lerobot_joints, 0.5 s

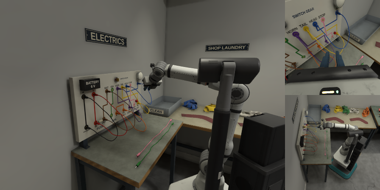R joints -41 -14 95 -36 60 49, 463 202 310, 78 0 -62, 0 -100 -1, 20. Torso joints 231. Base. Camera -420 597 492, 90 -37 -23, -38 -93 0
{"j1.pos": -41.4, "j2.pos": -13.5, "j3.pos": 95.4, "j4.pos": -36.4, "j5.pos": 60.2, "j6.pos": 48.9, "grip.pos": 19, "t1.pos": 231.3, "forward.pos": 0.0, "left.pos": 0.0, "turn_left.pos": 0.0}

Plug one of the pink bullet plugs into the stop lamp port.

{"j1.pos": -31.0, "j2.pos": -15.8, "j3.pos": 108.6, "j4.pos": -44.7, "j5.pos": 57.2, "j6.pos": 64.1, "grip.pos": 19, "t1.pos": 231.3, "forward.pos": -0.1, "left.pos": 0.0, "turn_left.pos": 0.0}
